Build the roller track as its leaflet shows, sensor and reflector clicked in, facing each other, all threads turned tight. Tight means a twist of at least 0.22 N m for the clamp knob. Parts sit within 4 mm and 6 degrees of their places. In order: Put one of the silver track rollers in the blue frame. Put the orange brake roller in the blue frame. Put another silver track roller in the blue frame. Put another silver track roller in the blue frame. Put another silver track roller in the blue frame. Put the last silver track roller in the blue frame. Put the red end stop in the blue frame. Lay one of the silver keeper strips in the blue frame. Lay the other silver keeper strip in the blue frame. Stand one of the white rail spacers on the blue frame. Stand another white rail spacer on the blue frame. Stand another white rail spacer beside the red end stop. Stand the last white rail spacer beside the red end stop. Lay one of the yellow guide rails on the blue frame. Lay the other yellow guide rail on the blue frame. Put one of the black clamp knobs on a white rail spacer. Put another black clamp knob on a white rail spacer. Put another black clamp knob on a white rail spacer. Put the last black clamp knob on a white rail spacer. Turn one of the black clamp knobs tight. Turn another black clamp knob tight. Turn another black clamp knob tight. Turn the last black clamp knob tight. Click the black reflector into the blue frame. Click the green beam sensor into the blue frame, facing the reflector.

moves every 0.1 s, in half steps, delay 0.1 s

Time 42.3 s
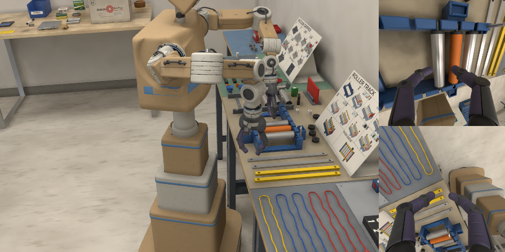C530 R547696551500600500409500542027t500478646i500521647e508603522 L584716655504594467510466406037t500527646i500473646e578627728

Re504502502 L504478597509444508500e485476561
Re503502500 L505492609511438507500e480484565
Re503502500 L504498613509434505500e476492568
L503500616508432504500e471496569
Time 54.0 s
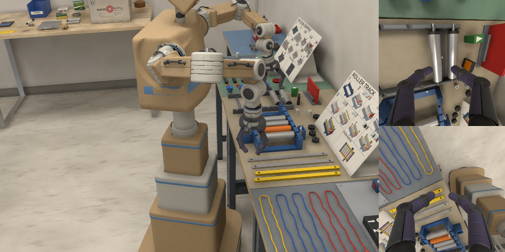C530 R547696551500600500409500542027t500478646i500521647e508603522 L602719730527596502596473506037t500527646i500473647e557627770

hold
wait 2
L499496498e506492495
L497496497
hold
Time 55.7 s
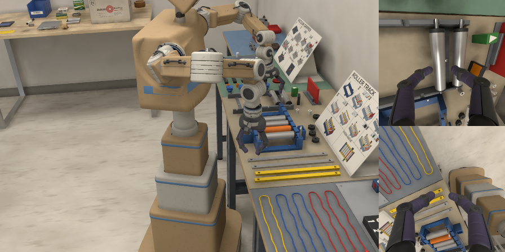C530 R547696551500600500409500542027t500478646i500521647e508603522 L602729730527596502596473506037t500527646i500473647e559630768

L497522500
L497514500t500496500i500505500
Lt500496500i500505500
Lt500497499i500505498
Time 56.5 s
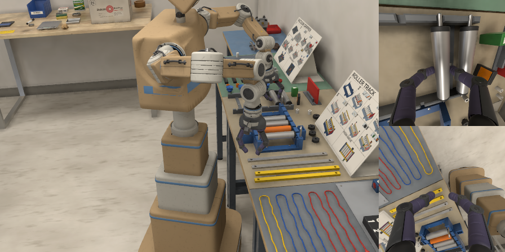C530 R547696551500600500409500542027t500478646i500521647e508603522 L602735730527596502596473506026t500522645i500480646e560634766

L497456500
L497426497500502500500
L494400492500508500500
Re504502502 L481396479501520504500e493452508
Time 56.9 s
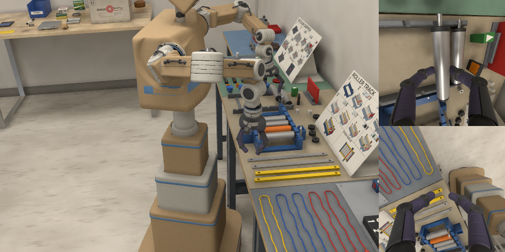C530 R547696551500600500409500542027t500478646i500521647e508603522 L601723730528596501596472504025t500522645i500480646e558630769

L471402467502532506500e500454500
L461430455501544507500e502466496
L454456442501556507500
L451480439501562507500
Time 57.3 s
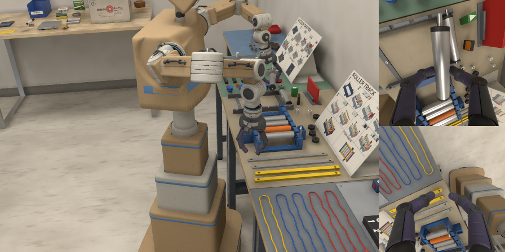C530 R547696551500600500409500542027t500478646i500521647e508603522 L595706721524597494594476478025t500522645i500480646e556621771

L456490435499562506500
L462496433497560503500
L468498431494560502500
L475498430493560501500
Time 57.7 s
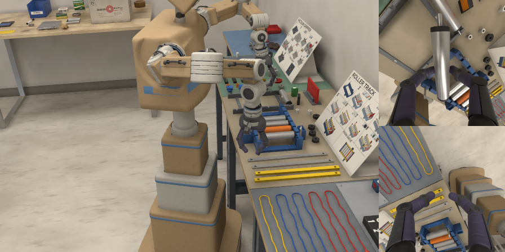C530 R547696551500600500409500542027t500478646i500521647e508603522 L586705707516597484575478438025t500522645i500480646e560620767

L482496430493560498500
L490494424492560496500
L494498425491558495500e529498459
L498510427489556493500
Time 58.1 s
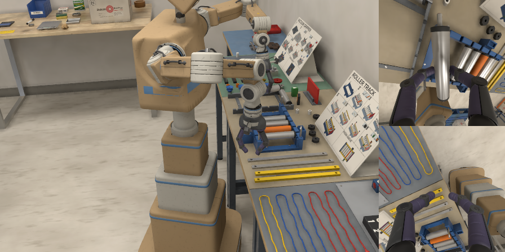C530 R547696551500600500409500542027t500478646i500521647e508603522 L583705691508596474540473412025t500522645i500480646e566620760

L499524434489550493500
L496544454492536493500
L497560474495520497500
L500552490496508498500
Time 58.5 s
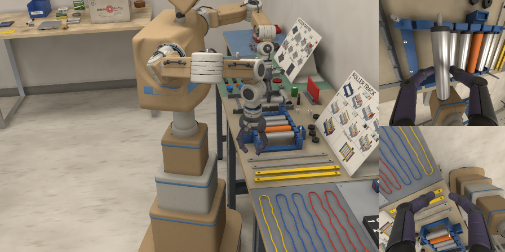C530 R547696551500600500409500542027t500478646i500521647e508603522 L582713678502594467508467406025t500522645i500480646e571624751

L498534501
L498514504
L497502503
hold
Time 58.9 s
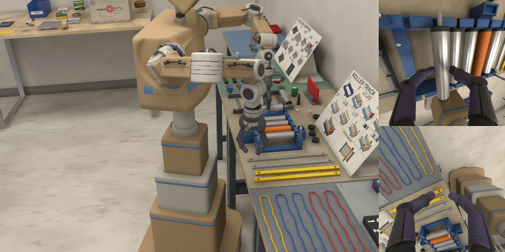C530 R547696551500600500409500542027t500478646i500521647e508603522 L583720677502594466506466406025t500522645i500480646e572630749

hold
hold
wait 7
L498508501
L498520501
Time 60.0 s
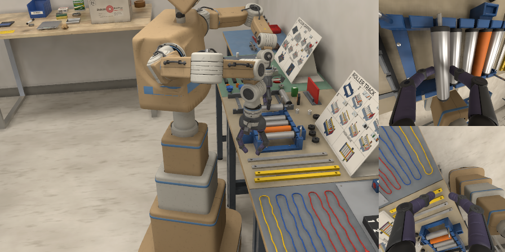C530 R547696551500600500409500542027t500478646i500521647e508603522 L583720677502594465506465406025t500522645i500480646e571630750

L498526501
L498528501
L497522503
L497516503t500484494i500523491
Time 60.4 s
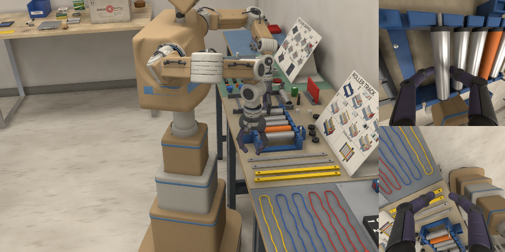C530 R547696551500600500409500542027t500478646i500521647e508603522 L583727677502594466506466406025t500522645i500480646e572634749

L498510501t500495499i500508498
L498504501t500501500i500499500
Lt500503500i500497500
Lt500503500i500497500
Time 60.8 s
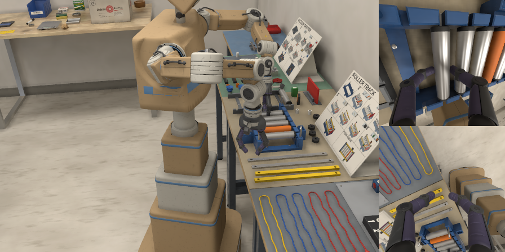C530 R547696551500600500409500542027t500478646i500521647e508603522 L583729677502594465506465406029t500523646i500478646e572636748

hold
Li500498500
Lt500501500i500498500
Lt500501500i500498500
Lt500501500
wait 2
L498478501t500501500
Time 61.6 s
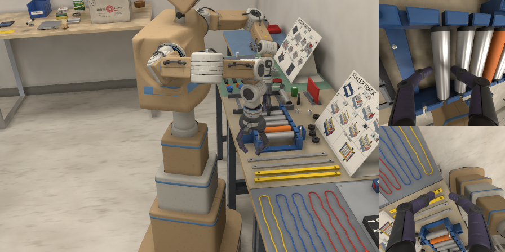C530 R547696551500600500409500542027t500478646i500521647e508603522 L583729677502594465506465406036t500527646i500474646e571636748

L498454501502500499500
L502424509503494500500e500450510
L509406521503484503500e495436519
L523418541507466505500e489446524
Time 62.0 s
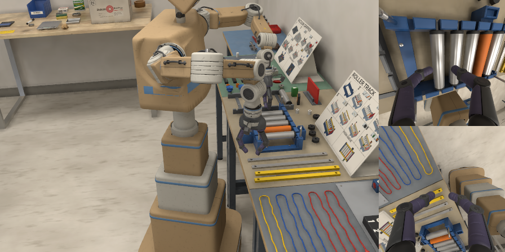C530 R547696551500600500409500542027t500478646i500521647e508603522 L583717679503594466509466406037t500527646i500474646e571630750

L536444564510448510500
L547472580510434510500
L554490590511424507500
L557496596511418504500
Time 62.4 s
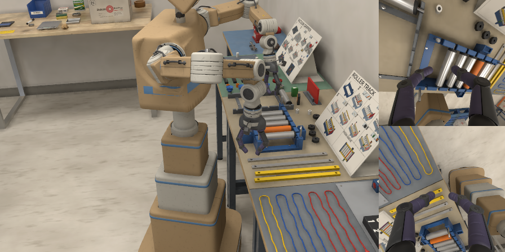C530 R547696551500600500409500542027t500478646i500521647e508603522 L593707693510596475549474417037t500528646i500474646e567621757

L554498595510418502500
L555498594507418499500
L553498591505420496500
L550502588502424493500e490498510
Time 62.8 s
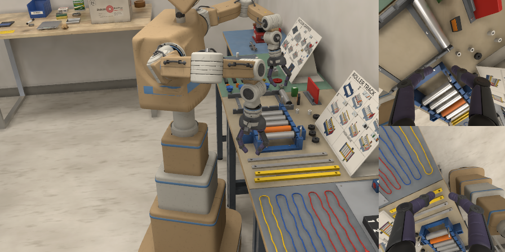C530 R547696551500600500409500542027t500478646i500521647e508603522 L606707715520598490589478461037t500528646i500474646e563621763

L543508576501436492500
L531526555501454492500
L519546533502470493500
L508546517502484496500
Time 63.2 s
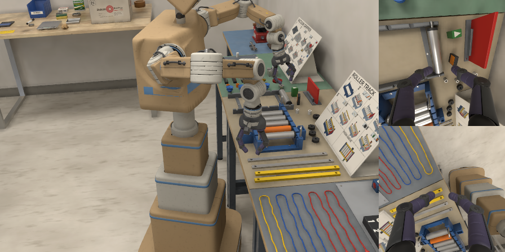C530 R547696551500600500409500542027t500478646i500521647e507604522 L614712730526596500596474502037t500528646i500474646e561623766

L502536506
L497516500
hold
L497498500
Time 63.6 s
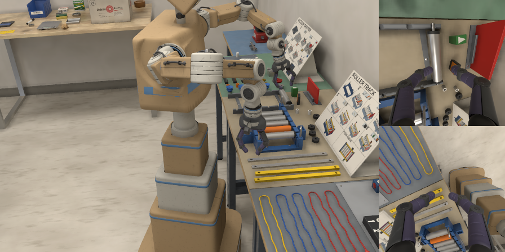C530 R547696551500600500409500542027t500478646i500521647e507604522 L615718731527596502596473506037t500528646i500474646e562627764

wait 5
L497496500
hold
L496496498
hold
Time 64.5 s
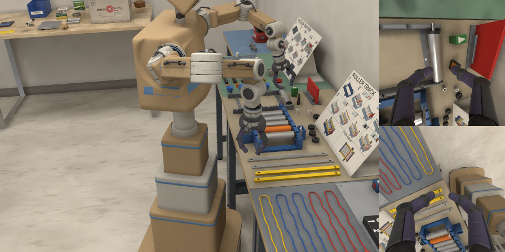C530 R547696551500600500409500542027t500478646i500521647e507604522 L615718731528596502596472506037t500528646i500474646e562627765

hold
hold
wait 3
L497510500
L497524500
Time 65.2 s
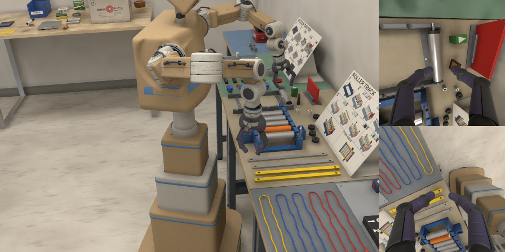C530 R547696551500600500409500542027t500478646i500521647e507604522 L615719731528596502596472506037t500528646i500474646e562627765

L497542500
L497556500
L499548498
L498534501t500496500i500504500
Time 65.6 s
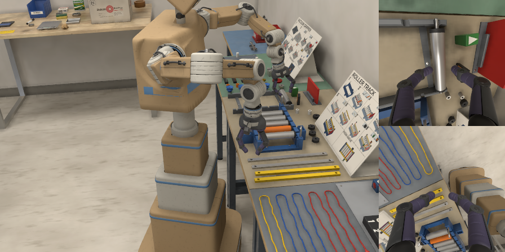C530 R547696551500600500409500542027t500478646i500521647e507604522 L615729731527596502596473506037t500528646i500474646e563631763

L496524501
L497514500t500496500i500504500
L497506500t500496500i500504500
L497500500t500496500i500499500
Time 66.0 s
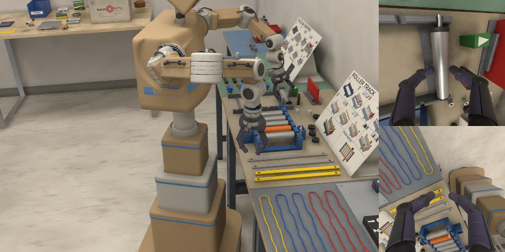C530 R547696551500600500409500542027t500478646i500521647e507604522 L615735731527596502596473506030t500524646i500477646e564635761

Lt500496499i500506498
Lt500488496i500518494
L497494500t500481492i500529487
L497476500t500480491i500530486
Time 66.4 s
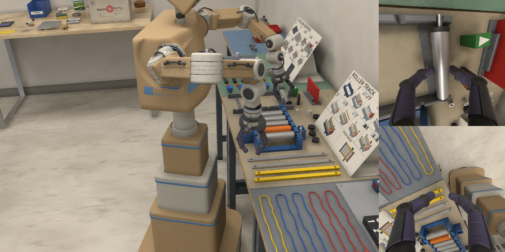C530 R547696551500600500409500542027t500478646i500521647e507604522 L615735731527596502596472506026t500522646i500479646e564635761

L499454498t500479491i500530486
L497422497500502500500
L496392495500504500500e493448513
L487382487501514502500e493442511
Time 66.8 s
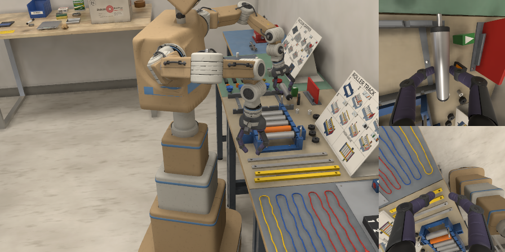C530 R547696551500600500409500542027t500478646i500521647e507604522 L615723731528596501596472505025t500521645i500479646e563630764

L477386475501526504500
L466416461501542507500
L460442450502556509500
L455468444501562507500
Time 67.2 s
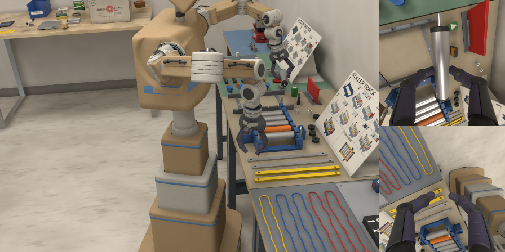C530 R546696551500600500409500542027t500478646i500521647e508603522 L609702724524597495595475481025t500521645i500479646e560620767

L452484441499564506500
L451494442498564504500
L453496445494562502500
L453496445493562501500e505496491
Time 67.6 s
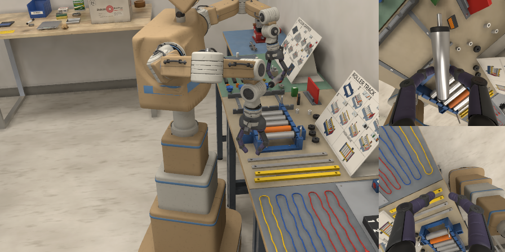C530 R547696551500600500409500542027t500478646i500521647e508603522 L599700711516598485576478439025t500521645i500479646e561618766

L452496444493562498500
L452498444492564496500
L453502445491562495500
L455522447491558495500
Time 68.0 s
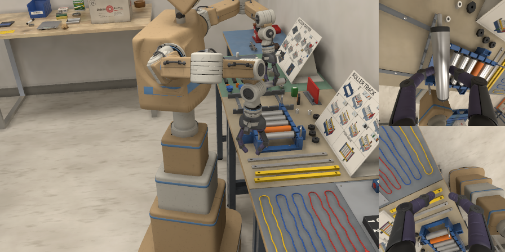C530 R547696551500600500409500542027t500478646i500521647e507603522 L589700699509596474539473412025t500521645i500479646e562618764

L461546455491550495500
L472568469491536495500
L485576484495520497500
L491560495
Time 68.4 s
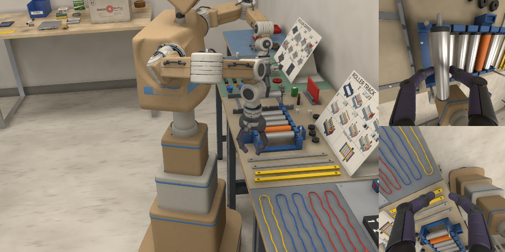C530 R547696551500600500409500542027t500478646i500521647e508603522 L582712690502594467507467406025t500521645i500479646e564624761

L496536501499500498500e503514495
L497516503
L498502501
hold
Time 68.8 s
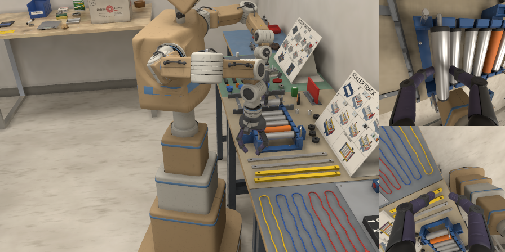C530 R547696551500600500409500542027t500478646i500521647e508603522 L582720689502594466505466406025t500521645i500479646e566629760

hold
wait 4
L498508501
L500522500
L499528498
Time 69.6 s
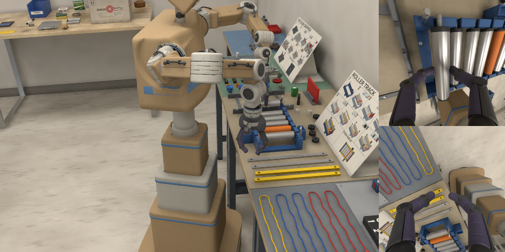C530 R547696551500600500409500542027t500478646i500521647e508603522 L582722689502594466506466406025t500521645i500479646e566630760

L497526500
L498522501
L498516501t500484494i500523491
L498508501t500495499i500508498
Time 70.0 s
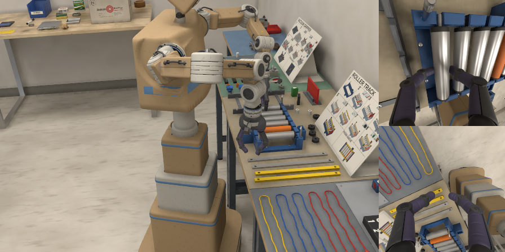C530 R547696551500600500409500542027t500478646i500521647e508603522 L582728689502594466506466406025t500521645i500479646e566633758

L497502500t500501500i500499500
Lt500503500i500497500
Lt500503500i500497500
hold
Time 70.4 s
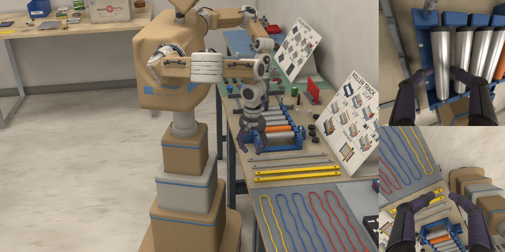C530 R547696551500600500409500542027t500478646i500521647e508603522 L582729689502594466506466406031t500524646i500476646e566634758

hold
Lt500501500i500499500
Lt500502500i500498500
L498500501
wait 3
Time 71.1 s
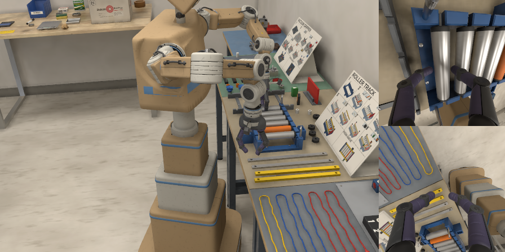C530 R547696551500600500409500542027t500478646i500521647e508603522 L582729689502594466506466406037t500527646i500473646e566634758

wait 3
L498478501
L497458503498500501500t500496500i500504500
L499432508500494503500
L505414519501482504500t500496500i500504500
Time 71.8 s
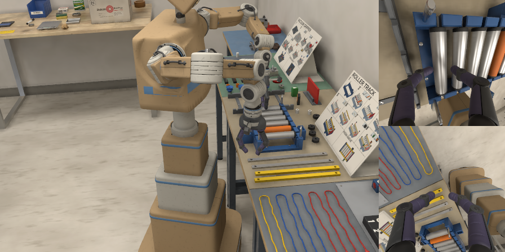C530 R547696551500600500409500542027t500478646i500521647e508603522 L582723690502594465507465406033t500525646i500475646e566632759

L513428541502464512500t500497500i500504500
L521456561502448519500t500495499i500507498
L526480577503432523500t500498500i500502500
L530492591504418525500t500493498i500510497
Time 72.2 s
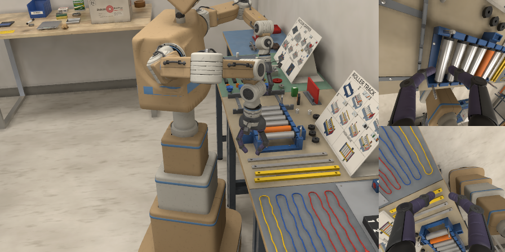C530 R546696551500600500409500542027t500478646i500521647e508603522 L586710700503594467538469413022t500520645i500481645e560625767

Re504502502 L531496596502414524500t500501501i500498501e467494532
L531496596503416523500i500498501
L531498596503416523500
L531498593502416522500
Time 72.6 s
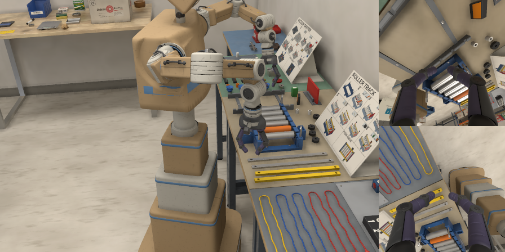C530 R547696551500600500409500542027t500478646i500521647e508604522 L593710721505596472587482455022t500520646i500481646e552624775

L530498591502418519500
L527498581503426516500
L523498566502438512500
L517496553502450509500
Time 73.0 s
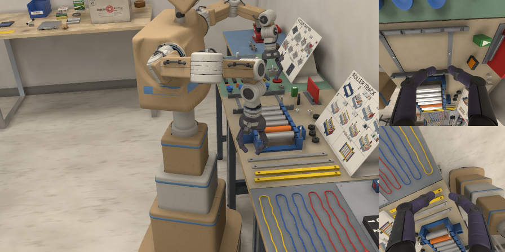C530 R547696551500600500409500542027t500478646i500521647e508604522 L600710740507597475599496512023t500520646i500480646e548625778

L510496535502466506500
L505498519501482504500
L501498507501492502500
L498496501
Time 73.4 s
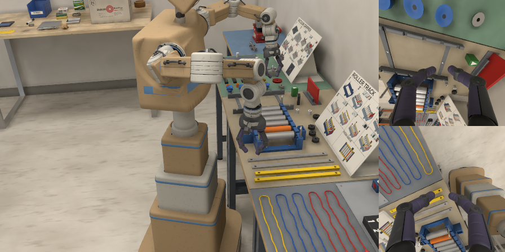C530 R547696551500600500409500542027t500478646i500521647e508604522 L602710748508597477594500534023t500520646i500480646e547625778

hold
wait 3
L497496497
hold
L497496497
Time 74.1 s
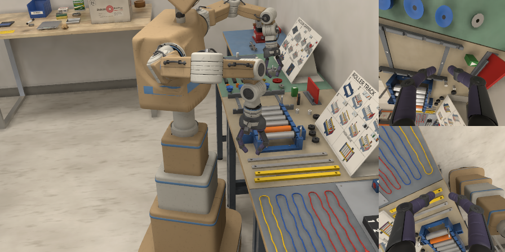C530 R547696551500600500409500542027t500478646i500521647e508604522 L602710748508597478594500534023t500520646i500480646e547625778

hold
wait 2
B501502495
B504509482
B508517466
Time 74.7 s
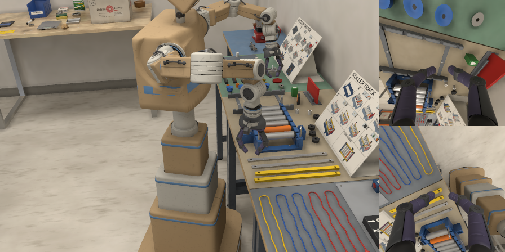C530 R546696551500600500409500542027t500478646i500521647e507604522 L603710747508597478594500534023t500520646i500480646e548625778

B511523452
B514527442
B515529438
B514529440
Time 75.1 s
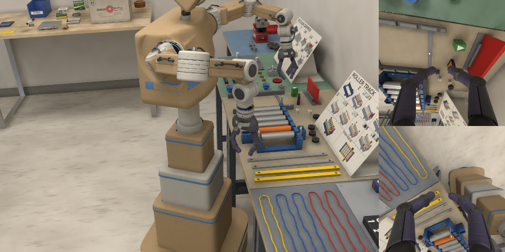C530 R539696551500600500416500554027t500478646i500521647e496604528 L622710738505597477598500521023t500520646i500480646e572625775

B512525449
B509518462
B504508481
hold
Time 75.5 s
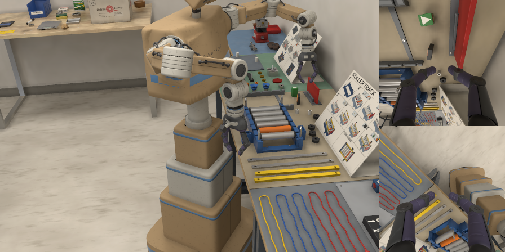C530 R532696553500600500425500566027t500478646i500521647e485604536 L642711725501597476600500506023t500520646i500480646e598625769

hold
hold
hold
hold
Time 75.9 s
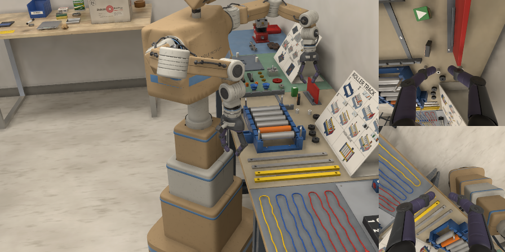C530 R530696553500600500426500567027t500478646i500521647e484604536 L642710723501597476600500504023t500520646i500480646e599625769

hold
hold
hold
hold
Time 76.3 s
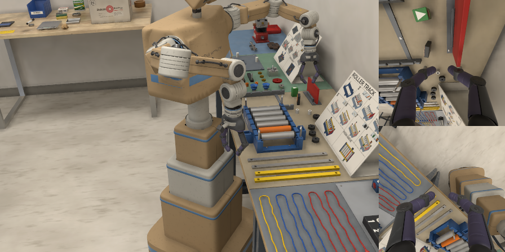C530 R530696553500600500426500567027t500478646i500521647e484604536 L643710723501597476600500504023t500520646i500480646e599625769

L508496514
L521496532
L533496550500498500500
L541498560
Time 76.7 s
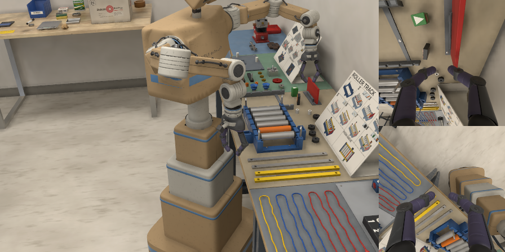C530 R530696553500600500426500567027t500478646i500521647e484604536 L645710726501597476600500504023t500520646i500480646e599625769

L533498548
L519496531502498499500
L508496514
hold
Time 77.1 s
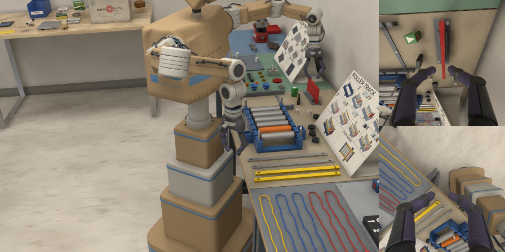C530 R530696553500600500426500567027t500478646i500521647e484604536 L652710737501597476600500506023t500520646i500480646e601625766

L497496500
hold
hold
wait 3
L496516498
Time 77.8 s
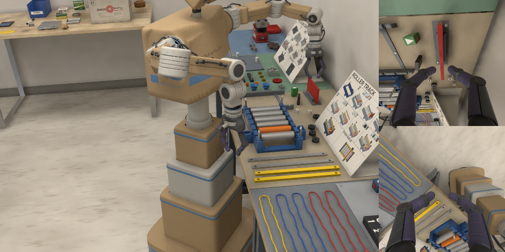C530 R530696553500600500426500567027t500478646i500521647e484604536 L653710737501597476600500506023t500520646i500480646e602625766

L494536499t500495500i500504500
L496548501
L498550501t500495500i500504500
L497538500t500495500i500504500
